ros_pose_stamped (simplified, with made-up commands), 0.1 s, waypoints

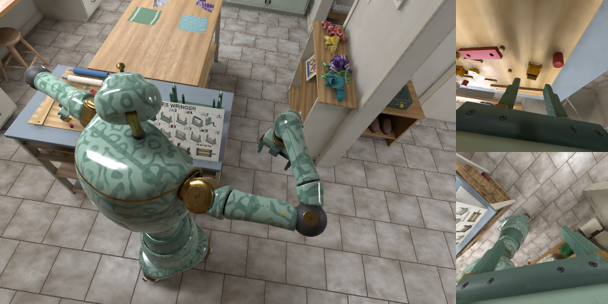R 341 -332 411, 1 0 -100, 0 -100 0, 110. L 62 768 65, -22 57 -80, -93 -36 0, 45. Base. Camera -206 -439 1219, 48 27 -84, 60 -80 9
right_pose: {position: {x: 0.3409, y: -0.3315, z: 0.4108}, orientation: {x: 1.000, y: 0.000, z: 0.003, w: 0.002}}
right_gripper: {position: 0.1100}
left_pose: {position: {x: 0.0622, y: 0.7681, z: 0.0649}, orientation: {x: -0.781, y: 0.537, z: 0.263, w: 0.182}}
left_gripper: {position: 0.0454}
base: {forward: 0.0000, left: 0.0000, turn_left: 0.000}

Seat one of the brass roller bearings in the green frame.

right_pose: {position: {x: 0.3413, y: -0.3316, z: 0.4106}, orientation: {x: 1.000, y: 0.000, z: -0.001, w: 0.000}}
left_pose: {position: {x: 0.0621, y: 0.7685, z: 0.0300}, orientation: {x: -0.781, y: 0.537, z: 0.263, w: 0.182}}
base: {forward: 0.0001, left: -0.0005, turn_left: -0.001}
